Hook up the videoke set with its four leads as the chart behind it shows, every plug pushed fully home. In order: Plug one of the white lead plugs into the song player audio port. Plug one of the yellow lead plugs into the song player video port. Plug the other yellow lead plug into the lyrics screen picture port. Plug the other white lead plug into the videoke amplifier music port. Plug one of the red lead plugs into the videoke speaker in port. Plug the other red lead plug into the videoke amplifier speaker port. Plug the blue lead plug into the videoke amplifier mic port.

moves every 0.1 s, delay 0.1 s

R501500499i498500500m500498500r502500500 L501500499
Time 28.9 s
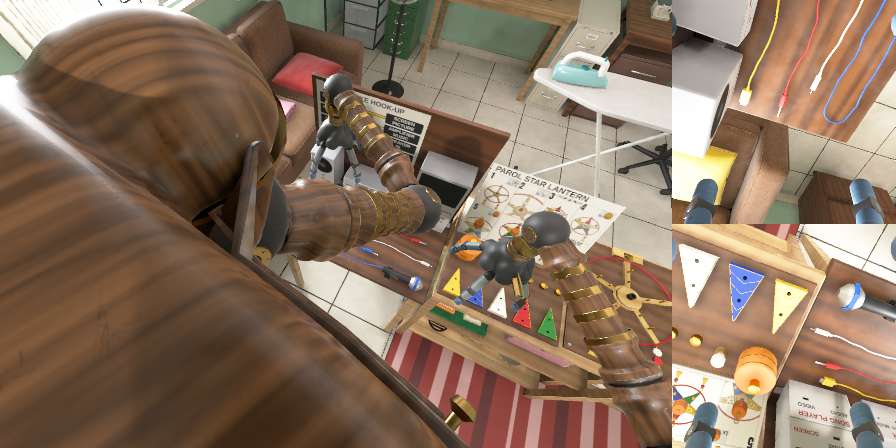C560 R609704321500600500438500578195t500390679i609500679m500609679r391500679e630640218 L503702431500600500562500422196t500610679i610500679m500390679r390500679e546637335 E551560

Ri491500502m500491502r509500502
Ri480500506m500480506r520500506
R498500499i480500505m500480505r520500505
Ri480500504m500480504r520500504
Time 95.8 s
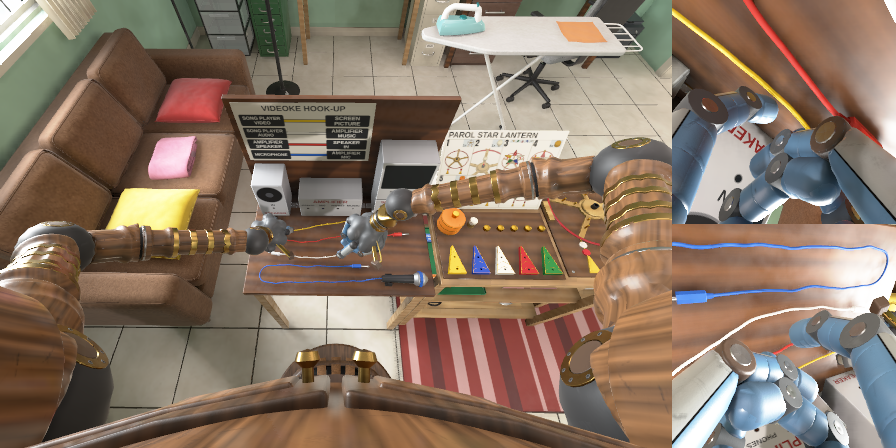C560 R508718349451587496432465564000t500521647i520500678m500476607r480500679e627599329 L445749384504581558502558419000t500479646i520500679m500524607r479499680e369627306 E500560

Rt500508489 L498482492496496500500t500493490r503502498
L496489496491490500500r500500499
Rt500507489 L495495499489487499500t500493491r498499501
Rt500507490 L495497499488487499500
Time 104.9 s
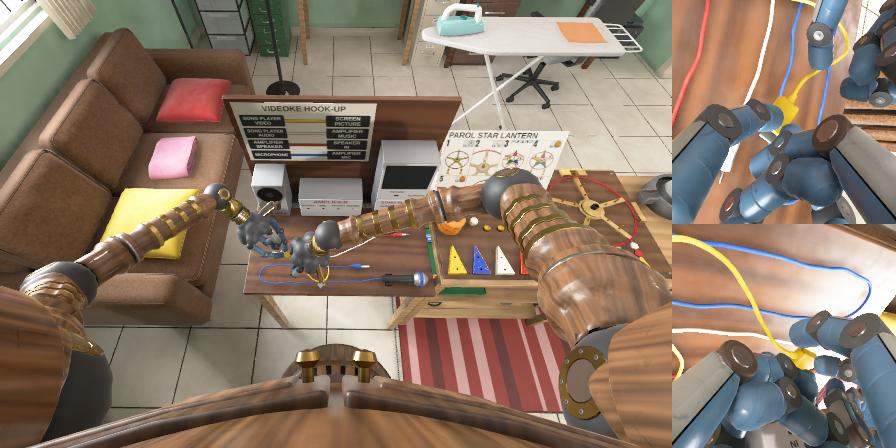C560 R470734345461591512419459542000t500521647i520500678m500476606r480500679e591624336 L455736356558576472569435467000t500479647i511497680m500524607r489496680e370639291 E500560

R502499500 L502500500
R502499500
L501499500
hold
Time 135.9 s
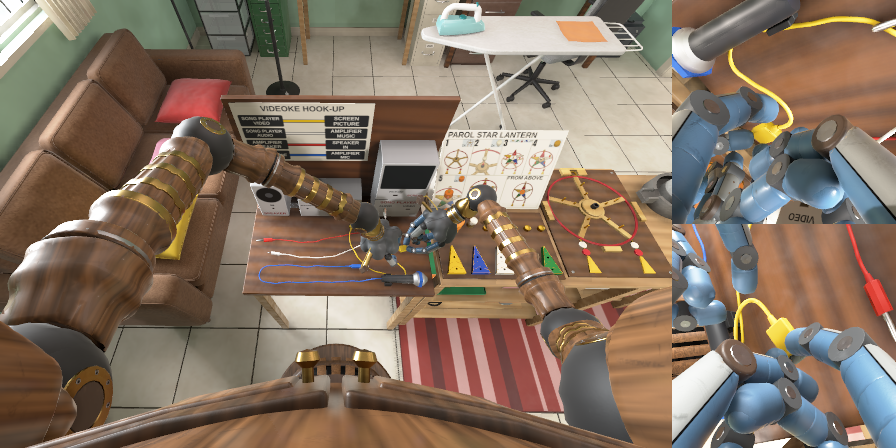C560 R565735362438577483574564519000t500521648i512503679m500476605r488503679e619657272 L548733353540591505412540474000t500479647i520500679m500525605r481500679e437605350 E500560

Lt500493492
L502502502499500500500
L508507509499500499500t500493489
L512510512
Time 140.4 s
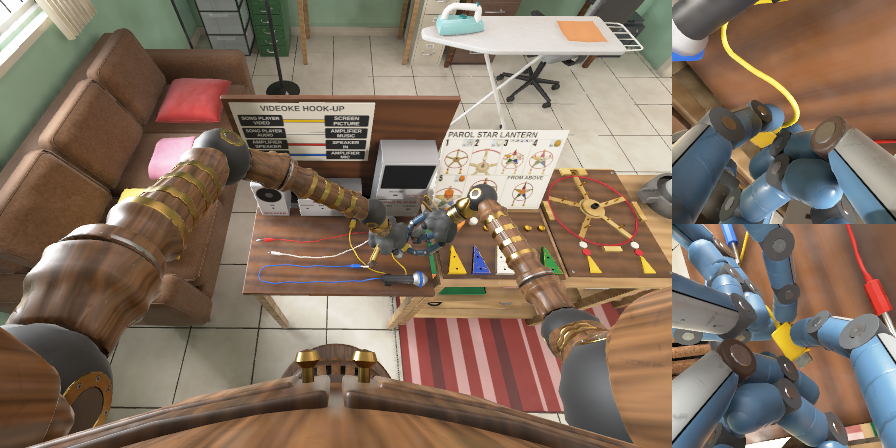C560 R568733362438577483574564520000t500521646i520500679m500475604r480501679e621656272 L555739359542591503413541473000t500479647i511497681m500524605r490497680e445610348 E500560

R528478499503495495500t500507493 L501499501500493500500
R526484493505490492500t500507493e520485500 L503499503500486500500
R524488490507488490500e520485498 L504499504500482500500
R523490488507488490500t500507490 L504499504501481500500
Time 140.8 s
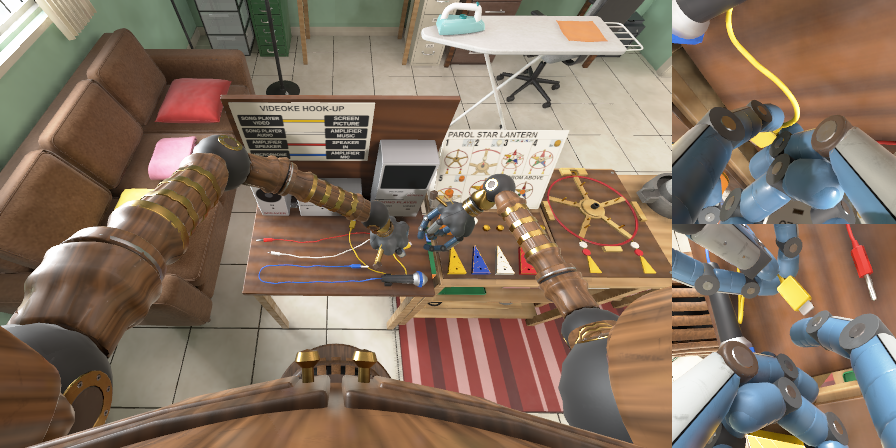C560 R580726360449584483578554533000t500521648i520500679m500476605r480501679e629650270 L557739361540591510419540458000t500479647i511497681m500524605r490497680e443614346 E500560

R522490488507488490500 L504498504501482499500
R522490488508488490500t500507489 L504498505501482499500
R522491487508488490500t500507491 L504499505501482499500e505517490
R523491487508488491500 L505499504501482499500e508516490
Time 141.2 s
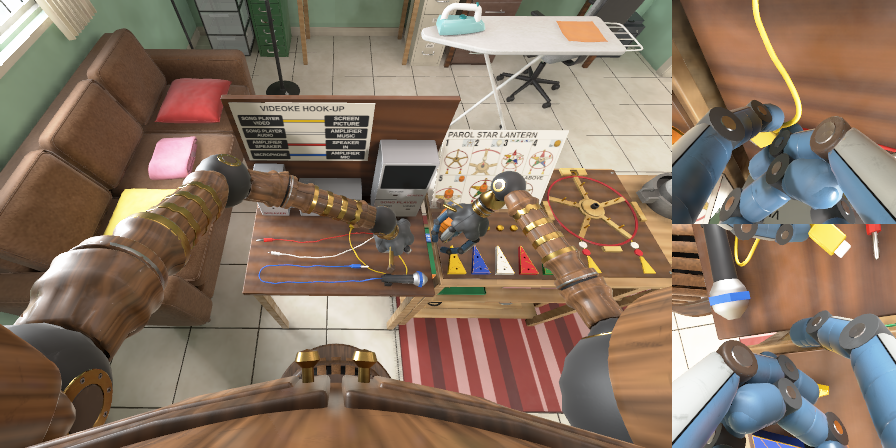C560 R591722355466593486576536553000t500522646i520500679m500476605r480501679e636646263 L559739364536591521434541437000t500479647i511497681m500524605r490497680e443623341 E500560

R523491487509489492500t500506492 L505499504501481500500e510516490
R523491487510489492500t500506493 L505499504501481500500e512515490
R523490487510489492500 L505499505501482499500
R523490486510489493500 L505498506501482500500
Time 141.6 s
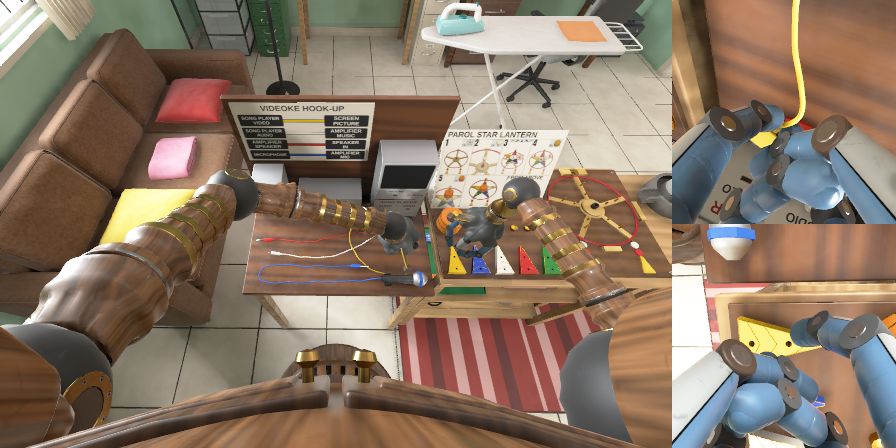C560 R601719351478597494570520568000t500521647i520500679m500476605r480501679e641643255 L561738367530591530452541423000t500479647i511497681m500525605r490497680e446628338 E500560

R524491486511489494500t500507490e514486471 L504499504501482500500
R525491486512488494500t500507489 L505499504501482500500
R525491486512489494500e514481467 L506499505501482500500
R523492487511490496500t500507491e519472472 L505498505501482500500
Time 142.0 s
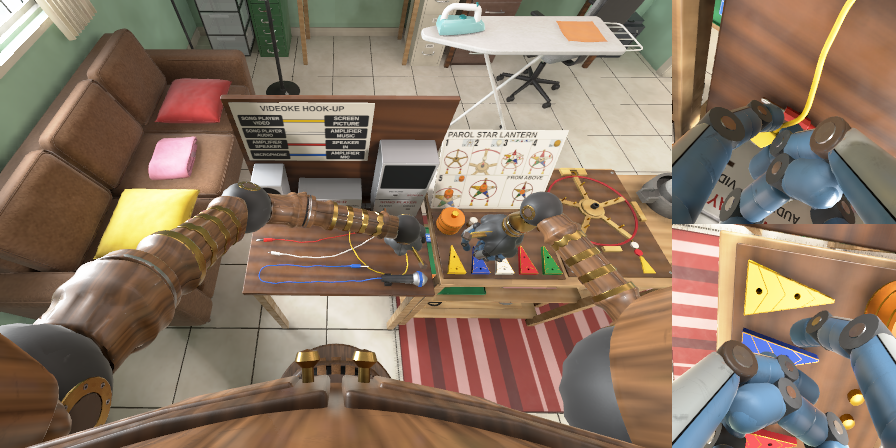C560 R614715345489599511556497583000t500522645i520500679m500476605r480501679e648634237 L563738370519591538478542412000t500479646i511497681m500524605r490497680e454634333 E500560

R513495491507494498500e515477485 L505498505501483499500
R503497496t500507492e505492497 L505498506501483499500
R499499500500500500500t500506493 L505499507501482500500
R499499500 L507499508501483500500
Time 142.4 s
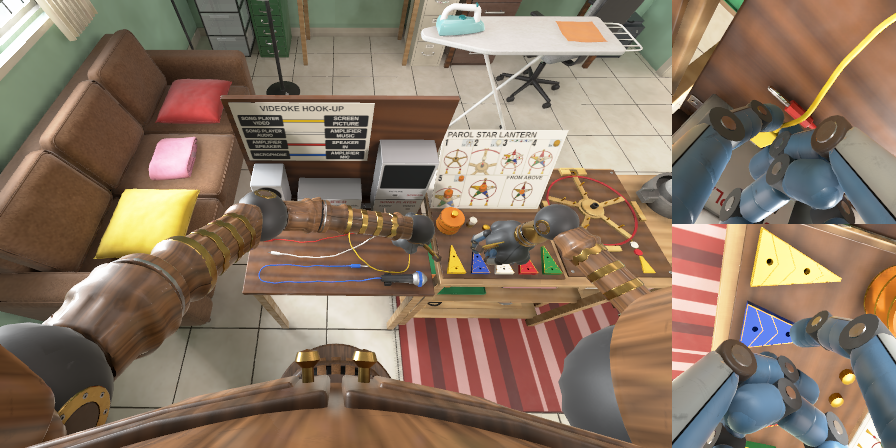C560 R618714344490598516551491585000t500521647i520500679m500475604r480501679e652628233 L566738374509590542503542409000t500479647i511497681m500525605r490497680e463636330 E500560

Rt500507493 L510499514e529494496
L513499520501500500500e526489500
Rt500507490 L513498522501506500500
L511499519501509500500
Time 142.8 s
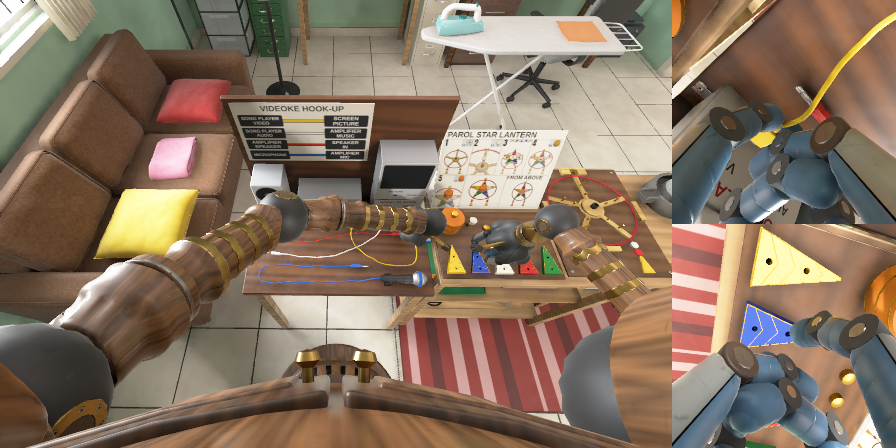C560 R618714344490598516552491585000t500521647i520500679m500476605r480501679e651628233 L571738382506590543507543410000t500479646i511497681m500524605r490497680e473632329 E500560

L506498512501507499500
hold
L499499499
Rt500506492m500499507
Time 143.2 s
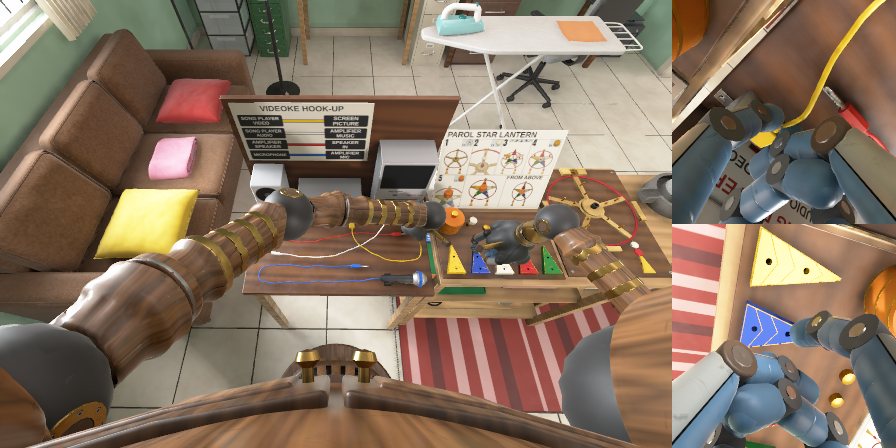C560 R618714344490598516552491585000t500522646i520500679m500476604r480501679e652628232 L573738385510590543501543410000t500479647i511497681m500524605r490497680e475631329 E500560

R499499499t500506493 L498499499
L495499500
Rt500507493 L492499503
L491499504
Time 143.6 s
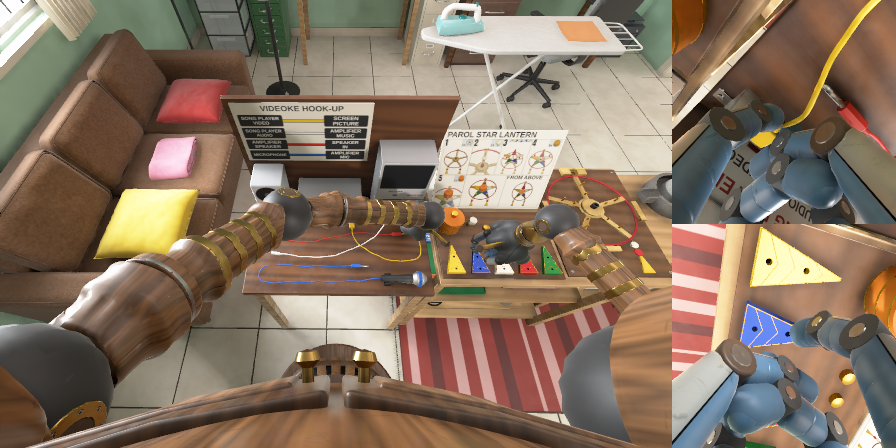C560 R618714344490598516552491585000t500521647i520500679m500476605r480501679e651629233 L572738386510590543501543410000t500479646i511497681m500524605r490497680e474632329 E500560

Rt500507490 L492499504
L495499504
L498499504
L500498505
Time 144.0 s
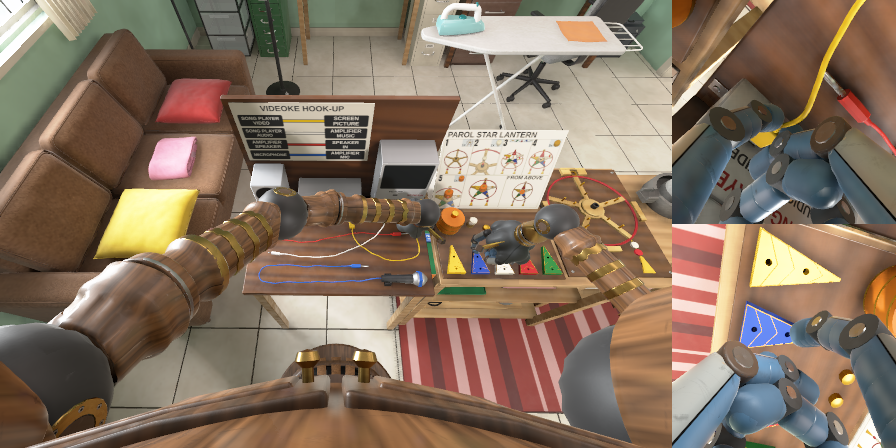C560 R618714344490598516552491585000t500522646i520500679m500476604r480501679e652629233 L570739388510590543501543410000t500479647i511497681m500524605r490497680e472632330 E500560

L499498506
Rt500506492
Rt500506493m500499507 Lt500493492i499501498r501501498
Li502501499r499501499
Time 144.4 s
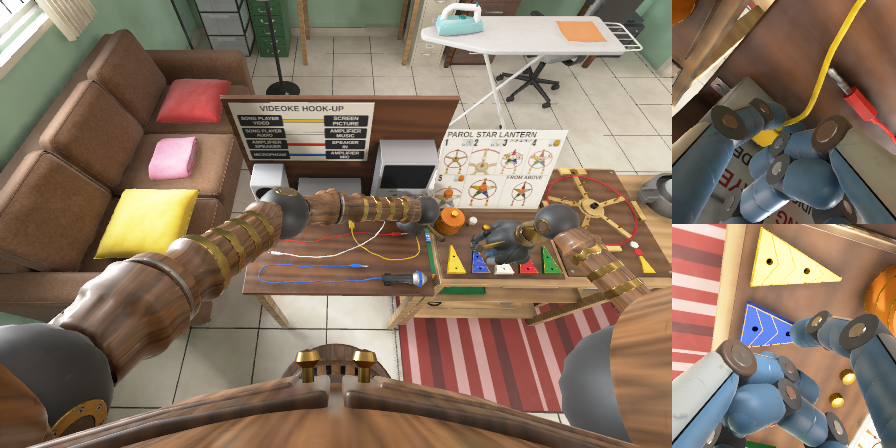C560 R618714344490598516552491585000t500522646i520500679m500475604r480501679e651629233 L570738390510590543501543410000t500479647i511500681m500524605r489500680e472632330 E500560

Rt500506493 Lt500493489i505501500r498500499
Lt500493489i502499499r500499498
Rt500507490 L499499500i499497498r502497498
L499499503i495496497r503495498
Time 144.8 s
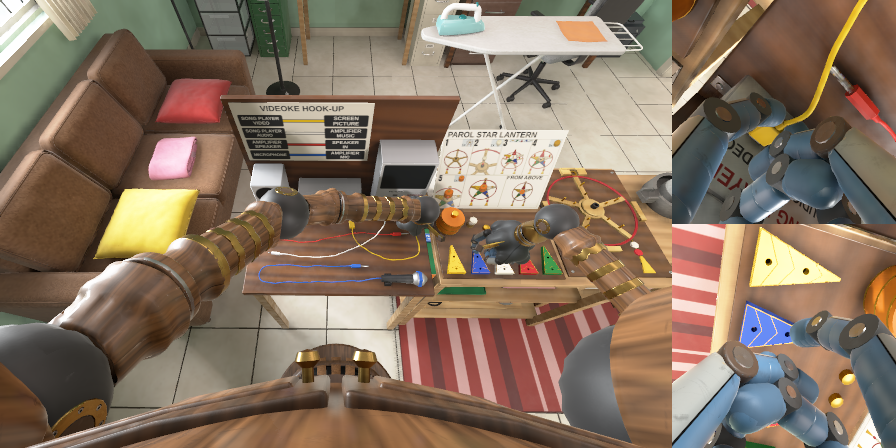C560 R618714344490598516552491585000t500521646i520500679m500476605r480501679e652629233 L570738390510590543501543410000t500478645i513501679m500524605r489502678e472631330 E500560

Rt500507490 L499498507
L499497510t500493492i496498500r502498501
Rt500506492 L498497511t500493493i492496498r506495499
L498498513t500493493i492493498r508490498e510493501
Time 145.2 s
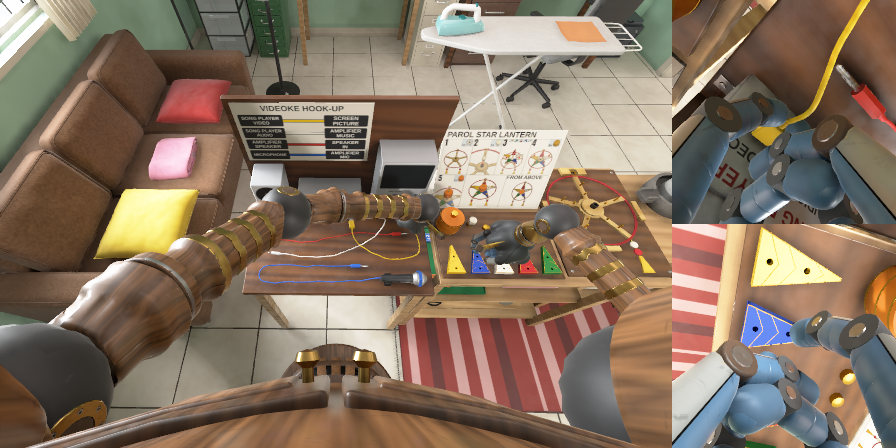C560 R618714344490598516552491585000t500522646i520500679m500476604r480501679e652629233 L570738393510590543501543410000t500479647i512505680m500525605r489506679e474631330 E500560

Rt500506493 L498498514i491487498r508487498
L498497511t500493489i490487496
Rt500506493 Li489487495r509487496
hold
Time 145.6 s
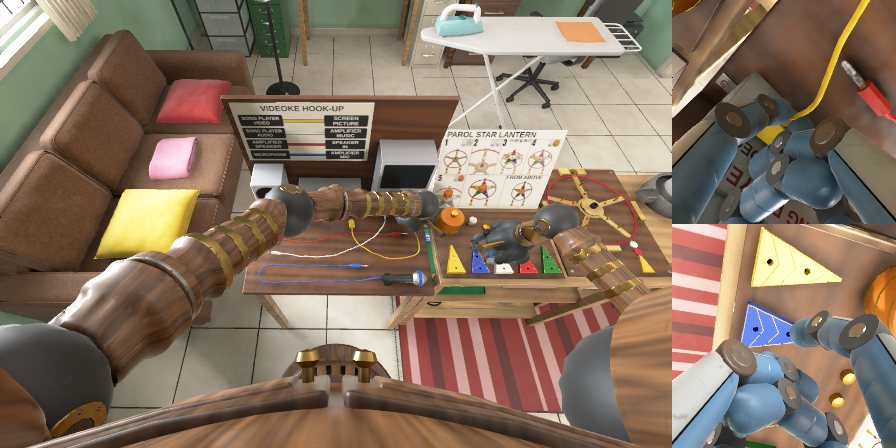C560 R618714344490598516552491585000t500521647i520500679m500476605r480501679e652629234 L570738394510590542501542409000t500478645i511506681m500524605r490507680e475630331 E500560

Rt500507490
hold
L497498507
L497499504
L498499502
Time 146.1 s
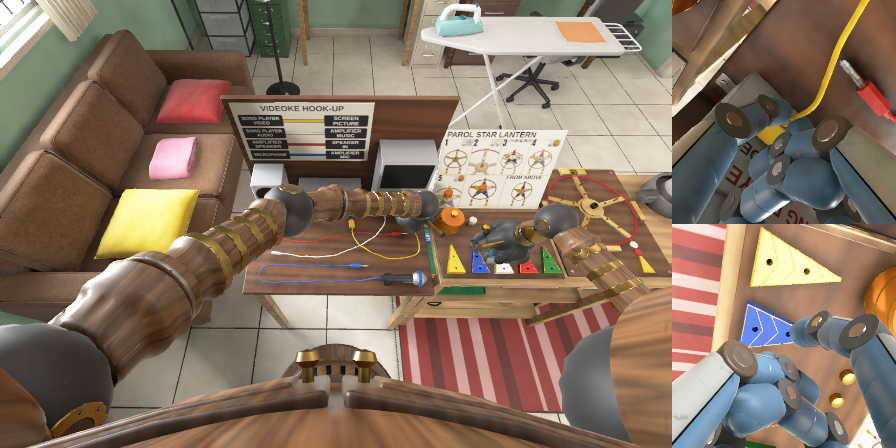C560 R618714344490598516552491585000t500522645i520500679m500476604r480501679e652629234 L570738393510590542501542409000t500479646i511504681m500525605r489505680e474630331 E500560

Rt500506492 L498499500
Rt500506493 L498499498
L498499497
Rt500506493 L498499498t500493491i503501500r499499499
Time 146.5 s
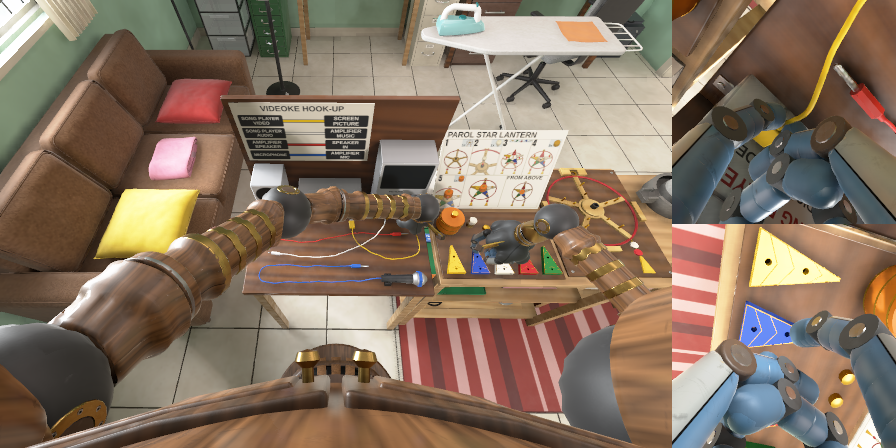C560 R618714344490598516552491585000t500521647i520500679m500475604r480501679e652629233 L570738391510590543501543410000t500479645i511498681m500524605r490499680e473631330 E500560

Li507504501r496501500
Rt500507490 Lt500493492i508507502r494504501
Li507506500r496503499
L499499498500500500500t500493493i497500498r500502498
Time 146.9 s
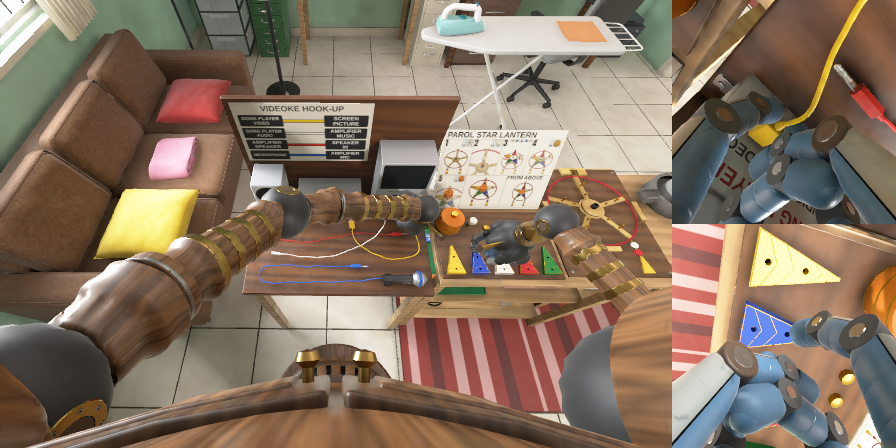C560 R618714344490598516552491585000t500522646i520500679m500476605r480501679e652629233 L570738391510590543501543410000t500479646i517503682m500525605r486501680e473631330 E500560

Lt500493493i508497501r492499501
Rt500506492 Lt500493492i505496499r494498500
Lt500493489i505498499r495498500
Rt500506493 Li499499497
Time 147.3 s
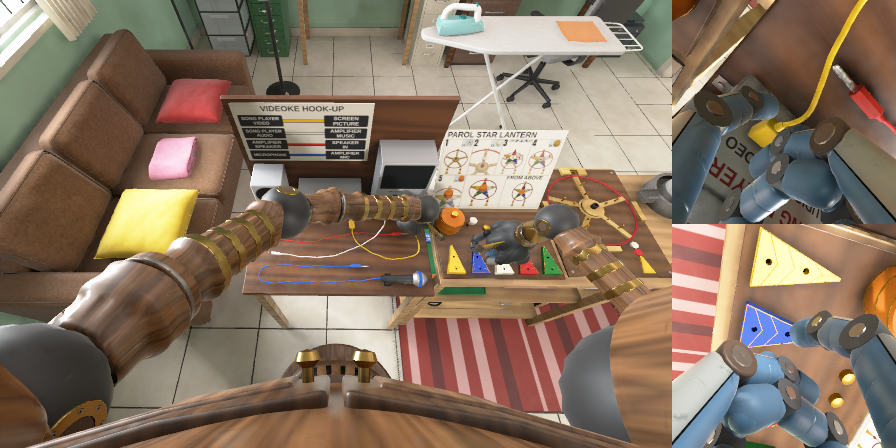C560 R618714344490598516552491585000t500522646i520500679m500476604r480501679e652629233 L570738391510590543501543410000t500479647i521501680m500524605r480500679e473631330 E500560

hold
Rt500506494
Rt500507493 Lt500493492m500501507
Rt500507490
Lt500493493
hold
Lt500493493
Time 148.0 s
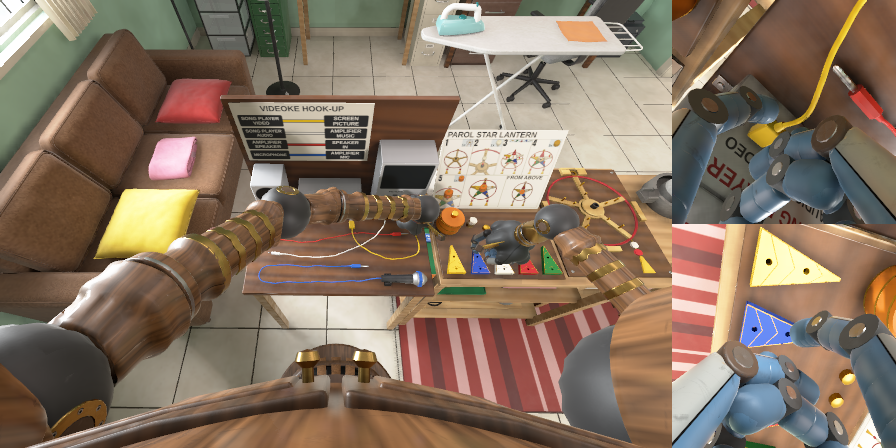C560 R618714344490598516552491585000t500522645i520500679m500476604r480501679e652629233 L570739391510590543501543410000t500479648i520500678m500524605r480500679e473631330 E500560

Rt500506492 Lt500493492
Lt500493489
R498499499500499500500t500506493 L498496497t500493490m500502506
R491500500501494499500t500506493e508490510 L497483484t500493490
R483501502502490497500t500506493e515480517 L495471470
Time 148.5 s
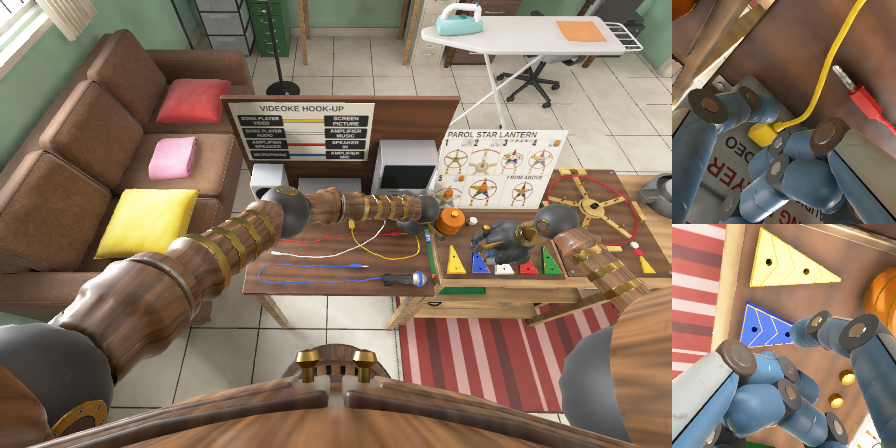C560 R617714344489598516550491586000t500521647i520500679m500475604r480501679e653627234 L569737390509590543501543410000t500478646i520500678m500524605r480500679e470631331 E500560

R479501502503488497500e516476522 L489472461499501501500e475499509
R479501502503487498500t500507490e514478522 L481480460499503502500t500494492e473500507
R480501501503487498500t500507490e508486518 L468484472498506504500e466499508
R480501501503487498500 L456486487497508505500t500494493e458495510
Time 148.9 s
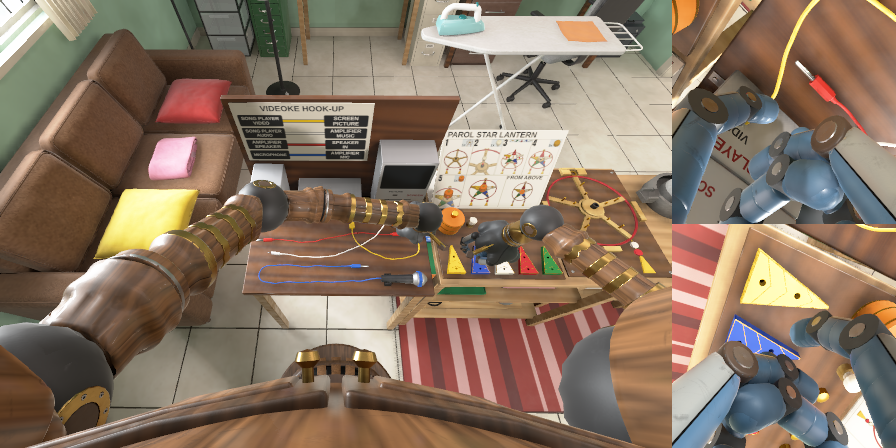C560 R610715345491598518535486593000t500522646i520500679m500476605r480501679e658619241 L565727375510590543499543410000t500478647i520500678m500524604r480500679e459631334 E500560

R480501502503487498500 L449491498496509505500t500493492m500501507e454492510
R479502502503487499500t500506492 L447496505496509505500t500493490e455491508
R480502502504487499500 L448503511497509504500t500493489e457491506
R481502501504487498500t500506493 L450508515497509503500t500493490e460491503
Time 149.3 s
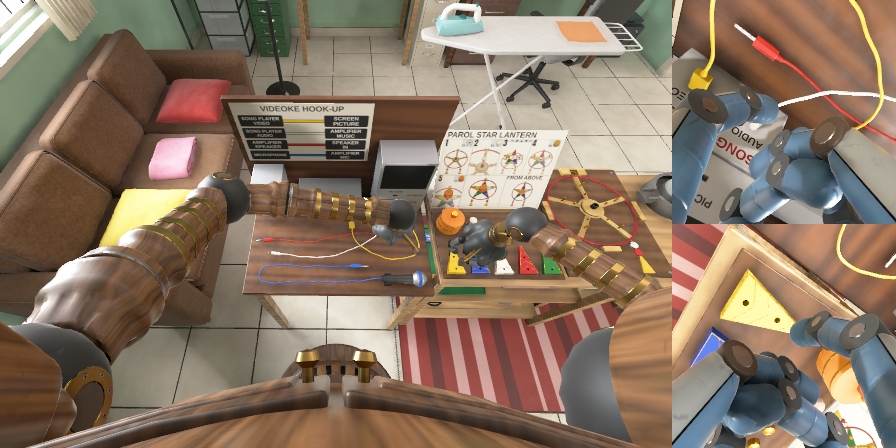C560 R601716346489597520515481597000t500522646i520500679m500476604r480501679e659618246 L545723373510592538484539409000t500479646i520500678m500524605r480500679e438629338 E500560

R480501501504487499500 L452513518498508502500e463492501
R480501502504487499500t500506494 L455517520498507501500e468494499
R480502502503488499500t500507493 L460523522498506501500t500494492e478498497
R481502502503488499500t500507490 L468526522499504501500t500494493e488501496
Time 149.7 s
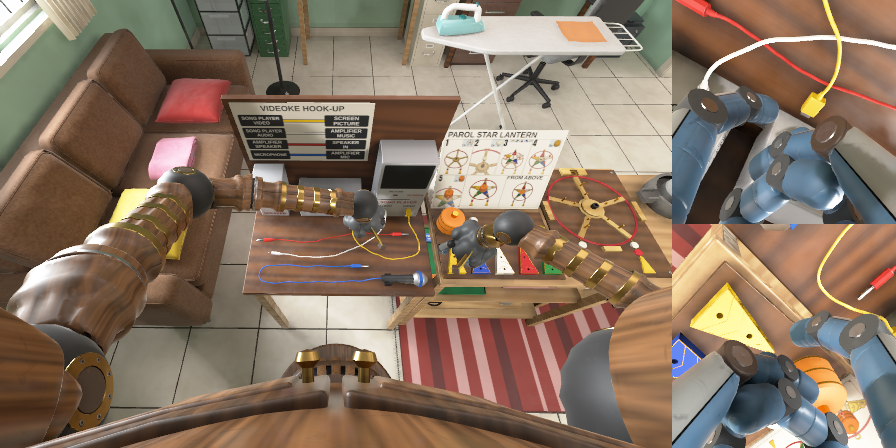C560 R593717348487596524495475597000t500521647i520500679m500476605r480501679e660617250 L524729381511593534472536411000t500478646i520500678m500524605r480500679e421625338 E500560

R481502502504487500500 L482518513499502500500e496502498
R481501501504487500500 L494505503t500493493
R481501501504487500500e496505507
R481502501504487500500t500506492e495507507 Lt500493490
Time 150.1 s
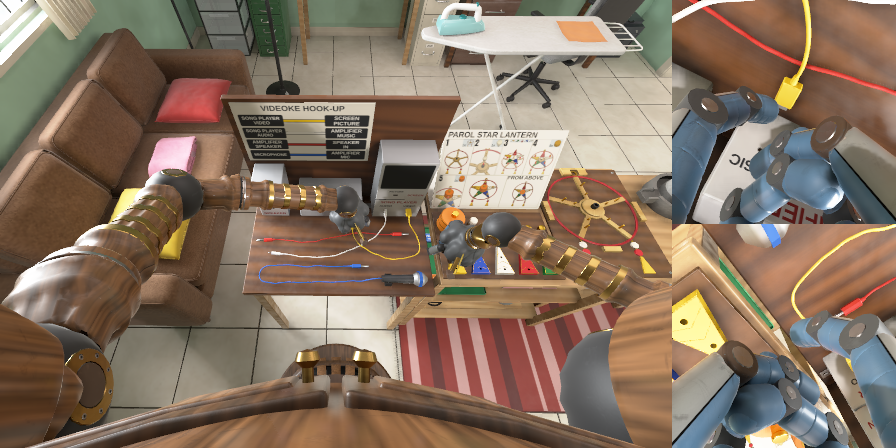C560 R585718349483595526476471592000t500522645i520500679m500476604r480501679e660617255 L516737387513594532468534412000t500479647i520500678m500524605r480500679e417626337 E500560

R481502502504488500500
R480502503504488501500t500506493
R481502502503487501500t500506493
R482501502503488501500t500506493
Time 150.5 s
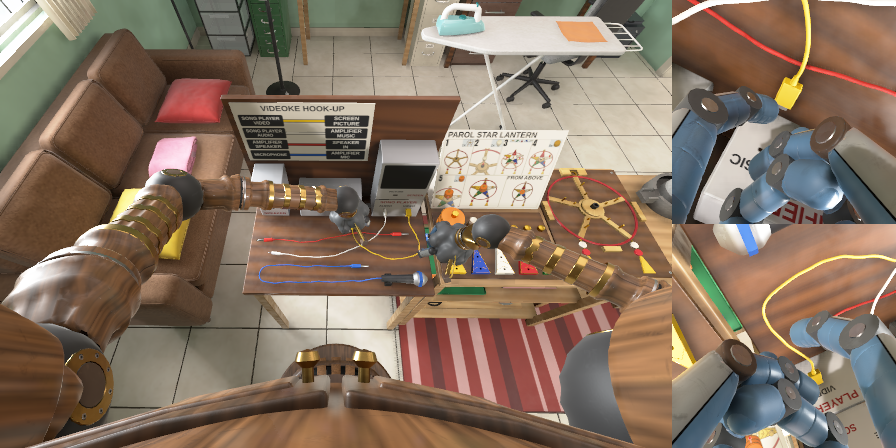C560 R575720351477593528457465583000t500522647i520500679m500475604r480501679e658618261 L516737387512594532468534412000t500478646i520500678m500524605r480500679e417626337 E500560

R489500501502493501500 Lt500494492
Rt500507490 Lt500494493
R499499498t500507490
Lt500493493
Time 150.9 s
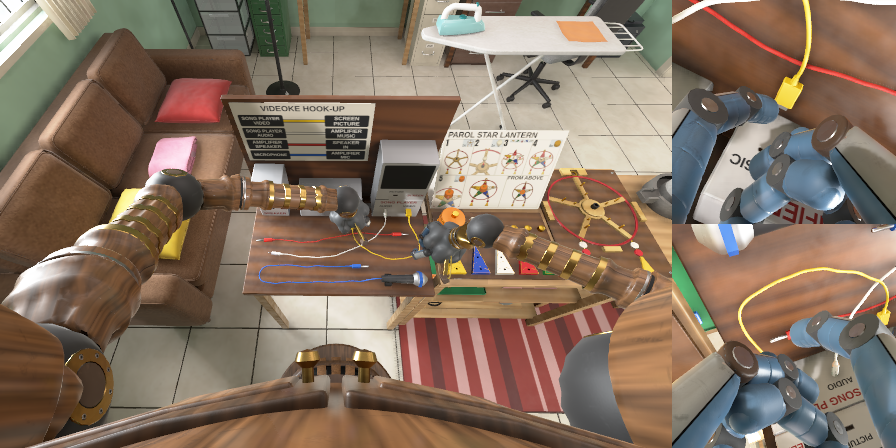C560 R571720351474593527449463578000t500522646i520500679m500476604r480501679e658617263 L516737387512594532468534412000t500479647i520500678m500525604r480500679e417626337 E500560

hold
Rt500506492 Lt500493490
hold
R498499500t500506493
hold
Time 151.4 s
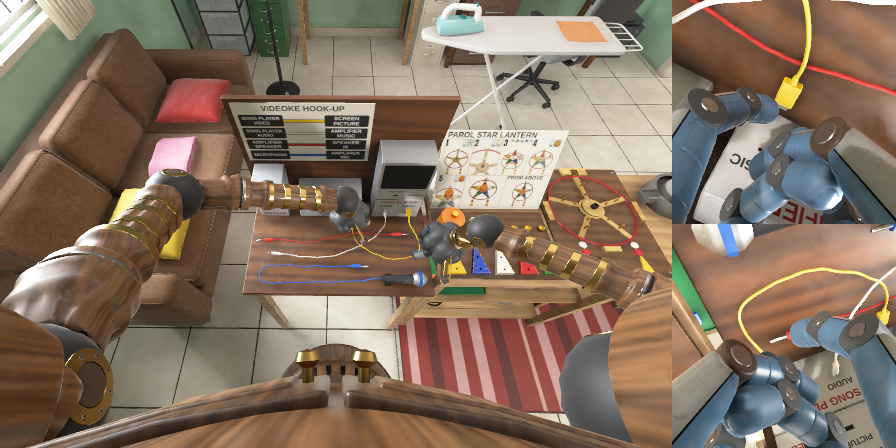C560 R571720351473592527450463578000t500522646i520500679m500475604r480501679e658618263 L516737387512594532468534412000t500478646i520500678m500524605r480500679e417626337 E500560

Rt500506494
Rt500507493 Lt500494492
Rt500507490 Lt500494493
L500502499500496500500
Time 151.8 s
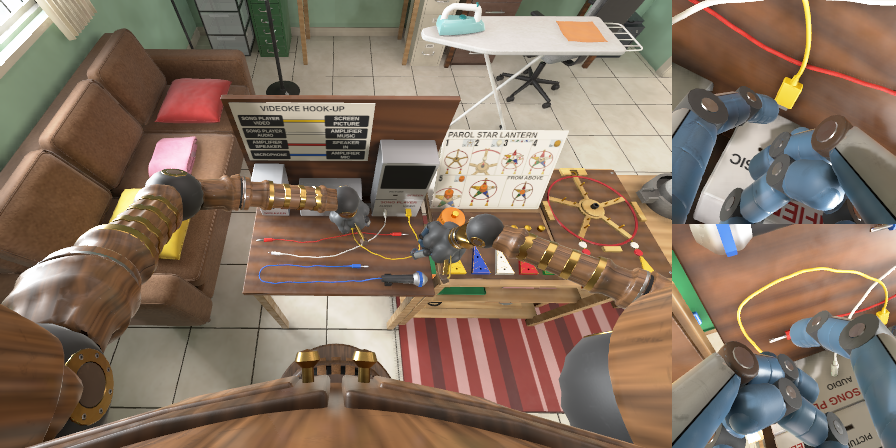C560 R571720351473592527450463578000t500522647i520500679m500476604r480501679e658618263 L516737387512594532468534412000t500479646i520500678m500525604r480500679e417626337 E500560

L501507499500488500500t500493493
L502511498501483500500
Rt500506492m500499507 L502512499501481500500t500493490
L502513499500483500500e520513494
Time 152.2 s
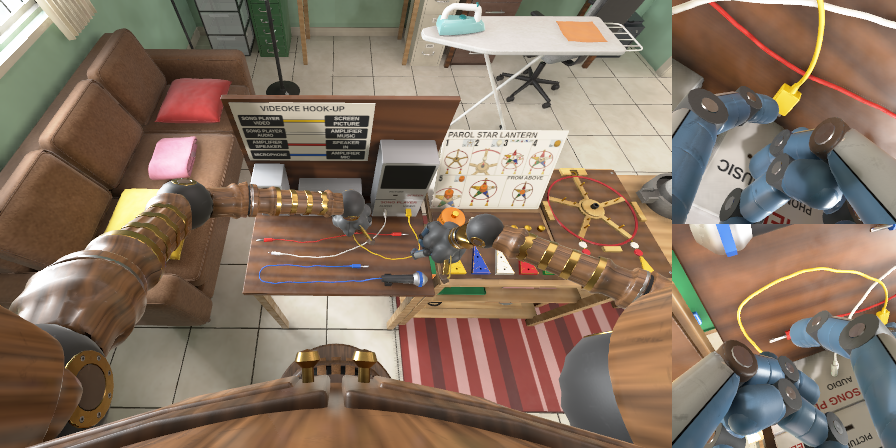C560 R571720351474592527450463578000t500522646i520500679m500476604r480501679e658618263 L517741387505594534489534407000t500478647i520500678m500524605r480500679e423633333 E500560

Rt500506493 L501514499501485500500
L500513502501490500500
Rt500506493 L499510506
L499506509500499500500t500494492m500501507
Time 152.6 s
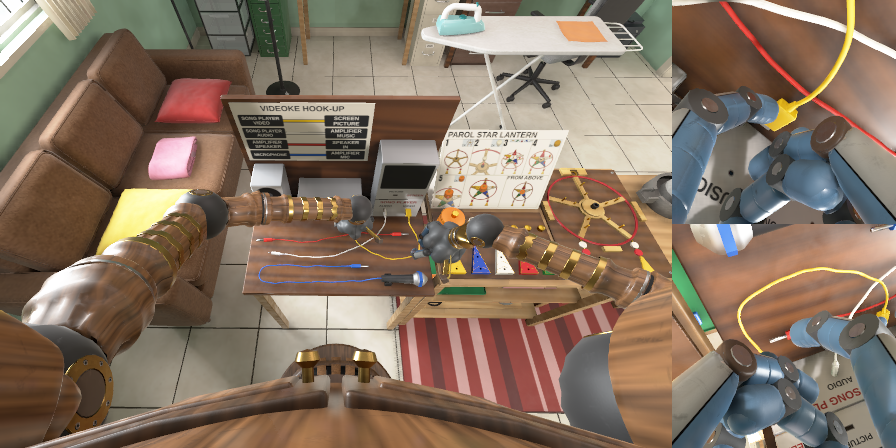C560 R571720351474592527450463578000t500522647i520500679m500476604r480501679e658618263 L517747389499594534503534406000t500478646i520500678m500524604r480500679e429636331 E500560

Rt500507490 L499502511t500494493
L498499509
Lt500493493
hold
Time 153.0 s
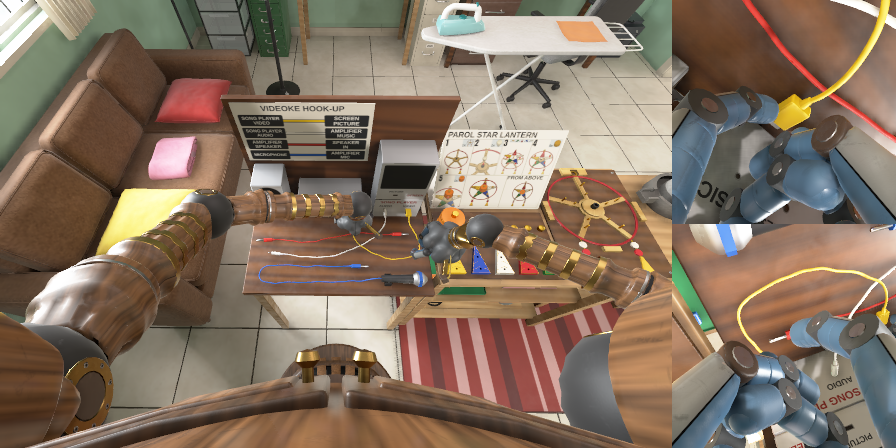C560 R571720351473592527450463578000t500522645i520500679m500476604r480501679e658618263 L517748392499594534504534406000t500479647i520500678m500524605r480500679e431636332 E500560

Rt500506492 L500499499t500493490
hold
Rt500506493 Li492500499r508500499
Rt500506493 L499499499
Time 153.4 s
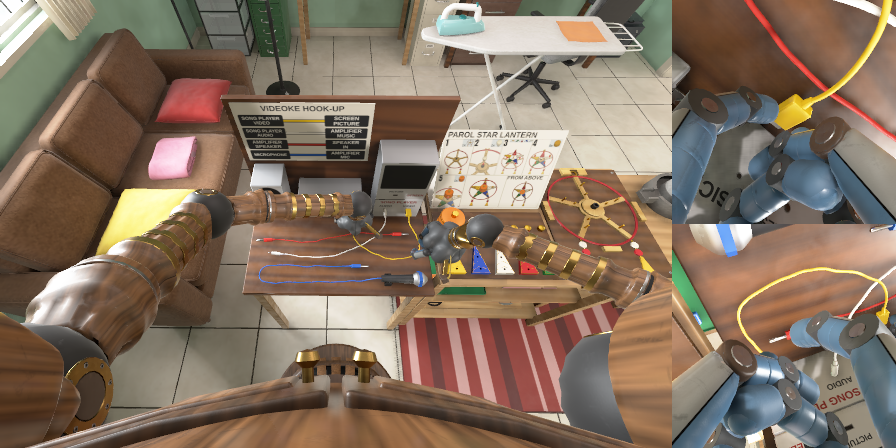C560 R571720351473592527450463578000t500522646i520500679m500476604r480501679e658618263 L517748393499594534504534406000t500478646i520500678m500524605r480500679e431636332 E500560

Rt500506493 Li492500499r509500499
Lt500494492i491500498r510500497
Rt500507490 Lt500494493i492500499r510500497
Lt500494493i492500498r511501496
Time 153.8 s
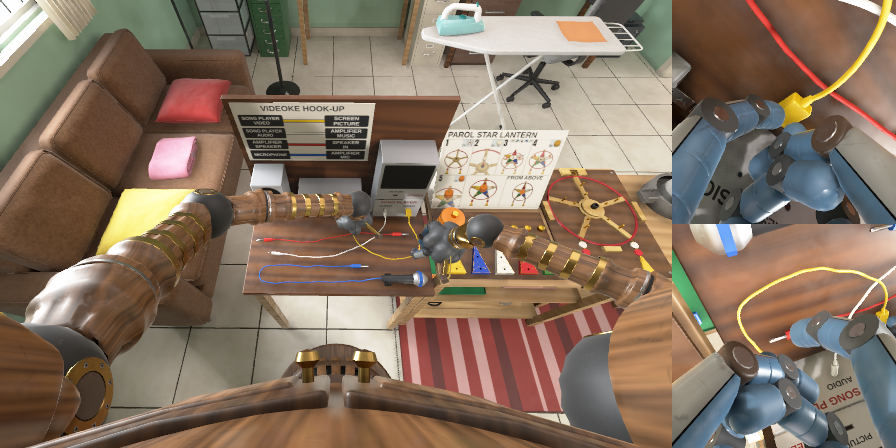C560 R571720351474592527450463578000t500522646i520500679m500476604r480501679e658618263 L517748393499594534504534406000t500479647i512500679m500524604r488499679e431636332 E500560

Li490500497r513501494
Lt500493490i486500493r516502491
Rt500506492 Lt500493489i482501489r518502489
Lt500493490i483501489r518503489
Rt500506493
Rt500506493
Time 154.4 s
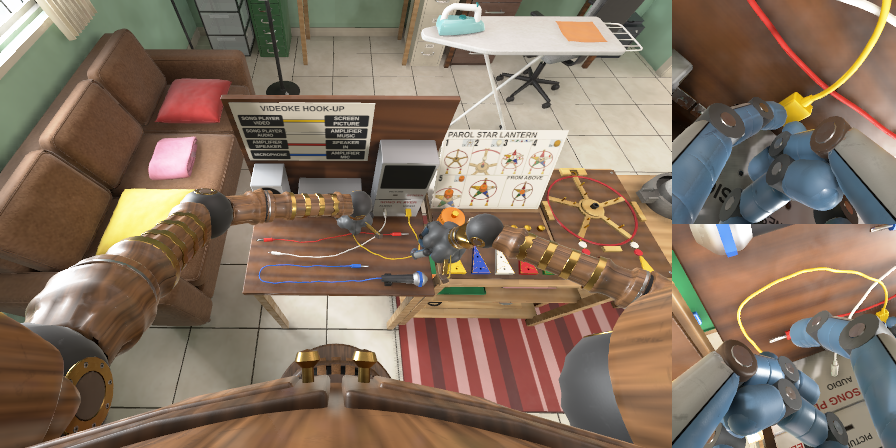C560 R571720352473592527450463578000t500522646i520500679m500475604r480501679e658618263 L517747393499594534504534406000t500478645i511500680m500524604r488500680e430636332 E500560

Rt500506493
R491501499500498500500 L498495499500496500500
R476504501501495500500t500507490 L497483498500488500500e503496503
R465505502501494500500 L492479497499483500500e500496503
R462506501500493500500 L484487494498482500500e496501498
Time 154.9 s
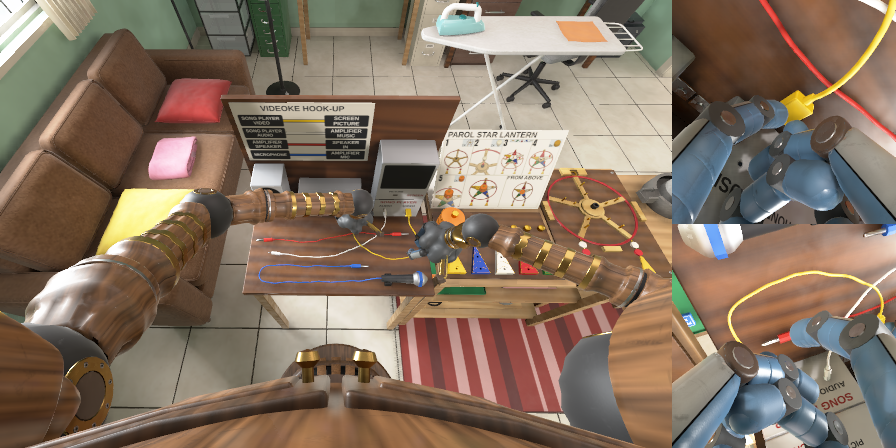C560 R566721352472592527447462576000t500522646i520500679m500476604r480501679e656619266 L516744392497594534512534407000t500478645i511502680m500524605r488501680e430635332 E500560

R463506501500493500500 L477496492498482500500e492506494
R463506502501494500500t500506492 L475498491498482499500e490507493
R463506502501494500500 L474499491497482499500
R464505501501493500500t500506493 L474499492497482499500
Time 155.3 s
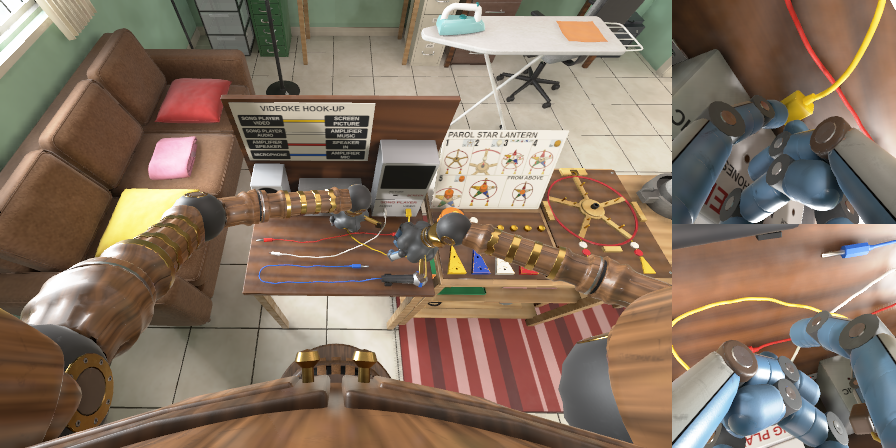C560 R548725353469592524439462569000t500522646i520500679m500476604r480501679e647627278 L506741389488595528540530414000t500478645i511502680m500524604r488501680e424638329 E500560

R464506502501493500500t500506493 L475500491498481499500
R463506502501493501500t500506493 L475499491498481499500e489507491
R463506502500493501500 L474499491497482499500e488505492
R464506501500494500500t500507490 L473499492498482499500e487506490
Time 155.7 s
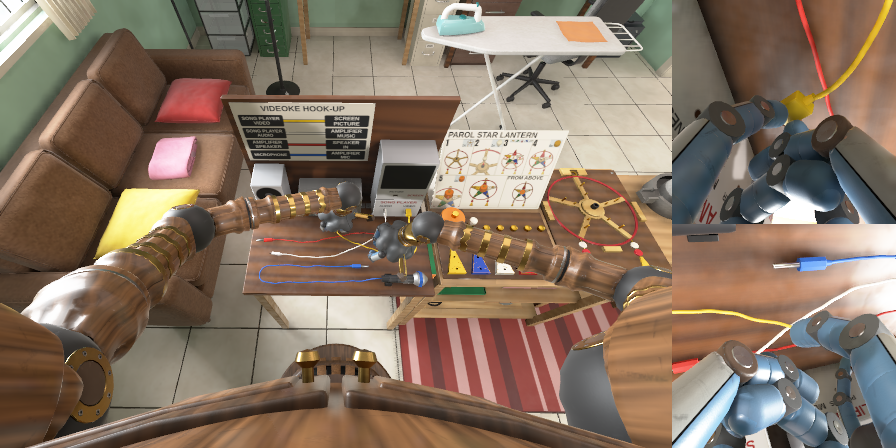C560 R534727354467592521433461563000t500522647i520500679m500476604r480501679e641631286 L497741385484596521561526426000t500478646i511502680m500525604r488501680e419641325 E500560

R464506502501494500500 L475500492498482498500
R463505502501493501500 L476500492498482497500
R463506501501493501500 L479504493497483497500
R463506501501494501500t500506492 L486511496497483495500
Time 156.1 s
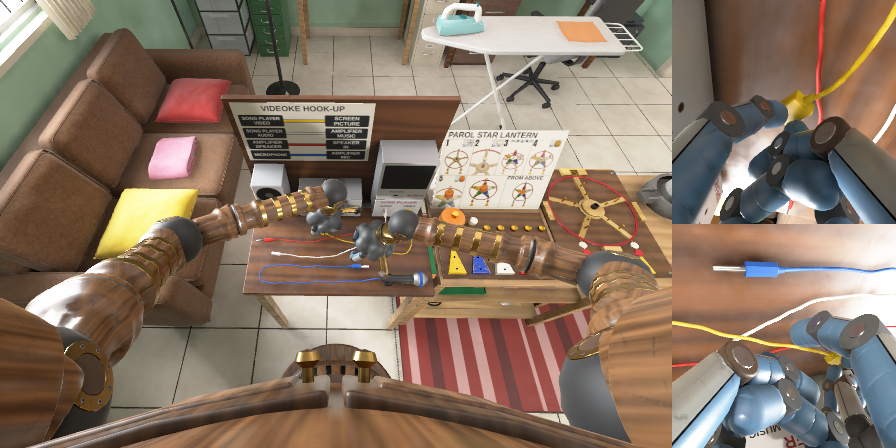C560 R518731355464592518427460555000t500522645i520500679m500476604r480501679e631636296 L486741382483598513581522445000t500478645i511502680m500524604r488501680e412645319 E500560

R464506502501494500500 L493515498496485492500e500508490
R464506503501493500500t500506493 L496514499495488490500e498507491
R473504501500495501500t500506493 L496509501495491488500e494507489
R487501500500498501500t500506493 L496504500495494485500e489507486
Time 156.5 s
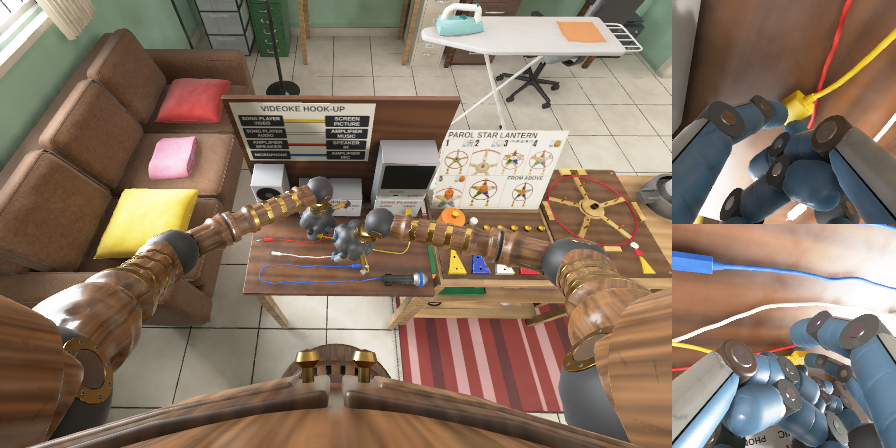C560 R500734357462591514421460546000t500522647i520500679m500475603r480501679e618640306 L482747381494600502594506465000t500478646i511502680m500525604r489502680e410650312 E500560

L496503500495496483500t500494493i492496494r509496494e487507484
Rt500507490 L496503500495497482500t500493491i490495494r510494494e489507484
L496503500495497482500t500493490i487494491r512493492e492507485
L496503500495497482500t500493490i482495489r516494490e495507486
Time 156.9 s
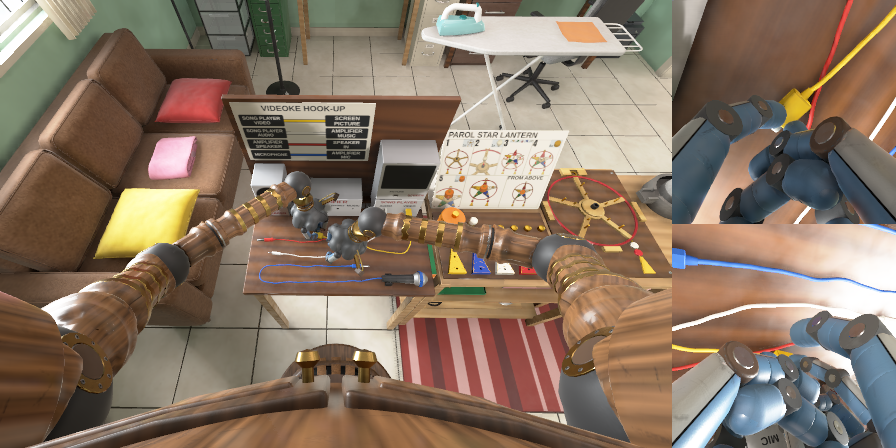C560 R499734357461591514421459546000t500522646i520500679m500476604r480501679e617640307 L482747381517599496594483471000t500478646i512500679m500524605r489500679e405652307 E500560

Rt500506491 L496504500496496482500t500494491r518495489e497507487
Rt500506492 L496504499496496482500t500494492i483498489r518497489
L496505499496497482500
Rt500506493 L497505499496497482500
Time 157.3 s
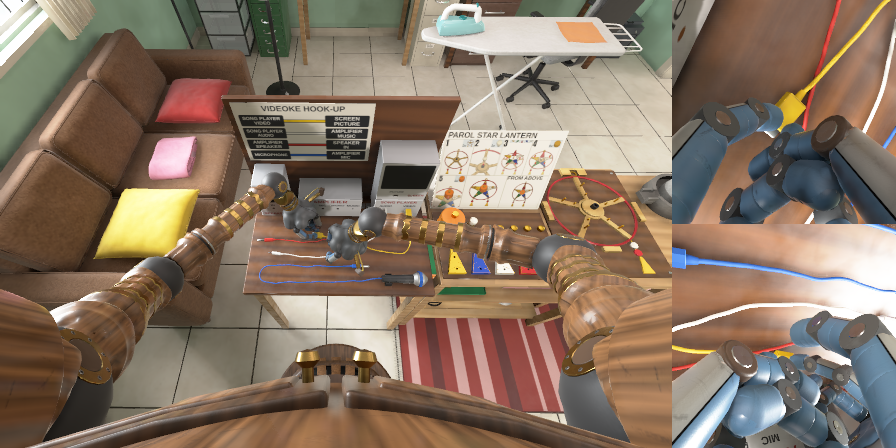C560 R499734357461591514421459546000t500522645i520500679m500476604r480501679e617640307 L481748382543590491587456479000t500478645i512497679m500525604r488498679e403656300 E500560

Rt500506493 L498505498497497485500
Rt500506494 L499504498498497489500
Rt500506493 L501496497499499494500
Rt500507490 L502483494500502498500
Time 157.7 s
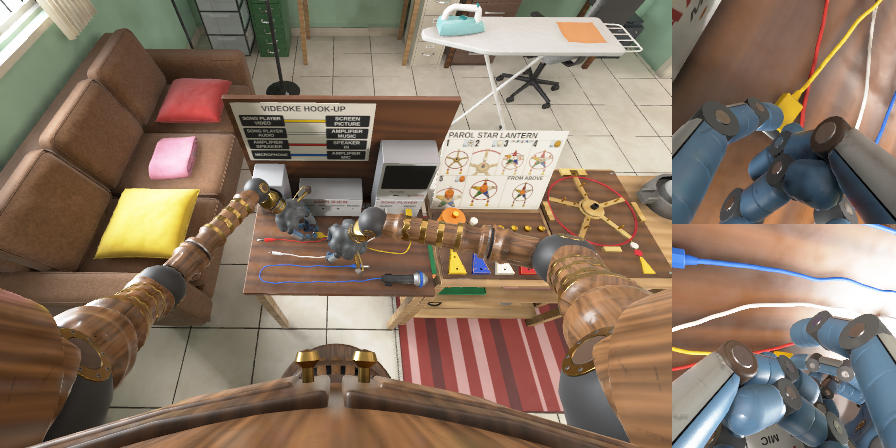C560 R499734357461591514421459546000t500522647i520500679m500476604r480501679e617640306 L481748382563577489576436486000t500479645i512497679m500524605r489497679e404658296 E500560

L504476489500507500500e491496502
L504478482500513501500e492492509
L505483477500518500500e496491512
Rt500506492m500499507 L506485475500519500500e498491513
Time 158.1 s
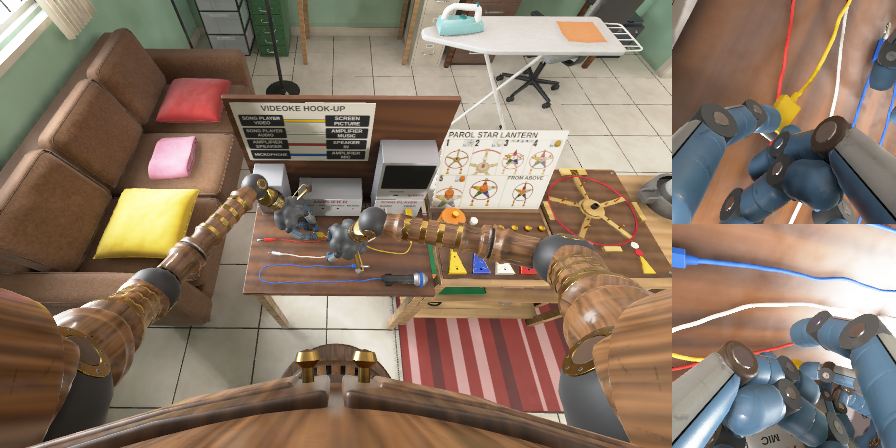C560 R499734357461591514421459546000t500522645i520500679m500476604r480501679e617640306 L482740377561577483574436478000t500478645i512495679m500524604r488495679e401657295 E500560

L505489481499515500500
Rt500506493 L502494490
hold
Rt500506493 L500499499500501500500
